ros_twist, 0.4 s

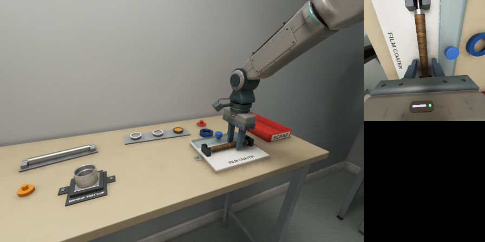R 565 -109 34, 0 0 -100, 95 -32 0, 38. Base. Camera 295 404 339, 68 -63 -38, -67 -74 2

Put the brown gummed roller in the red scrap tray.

twist: {linear: {x: 0.000, y: -0.001, z: -0.009}, angular: {x: 0.00, y: 0.00, z: 0.00}}
gripper: {position: 0.038}
cmd_vel: {linear: {x: 0.000, y: 0.000}, angular: {z: 0.000}}
